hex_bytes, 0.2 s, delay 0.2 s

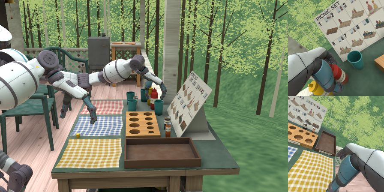R -271 435 1043, 0 100 0, 97 0 -26, 119, tips 21 -14 152, 30 130 154, 6 130 155. L 76 550 1663, -1 100 1, -100 -1 -6, 72, tips 22 -11 154, 30 -104 154, 6 -104 155. Base. Camera 633, 0 31 95, 100 -1 0

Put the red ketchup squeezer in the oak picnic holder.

80080080080080080000080080080080080080080080080080080080080080080066D80080080080081880A80081B800800800800
